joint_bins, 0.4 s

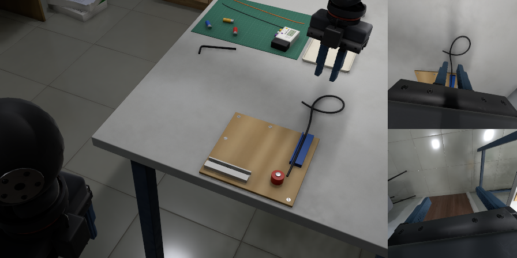R joints 105 57 -91 103 -80 98 -133, 763 -338 995, 0 0 -100, 0 100 0, 110. L joints 90 35 -85 63 95 -93 -77, 996 290 880, -4 -14 -99, 96 -26 0, 22. Torso joints 498. Camera 992 -523 1482, -24 66 -71, 94 34 0

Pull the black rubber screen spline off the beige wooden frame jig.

126 128 127 129 127 126 128 255 132 127 132 127 128 121 128 52 135
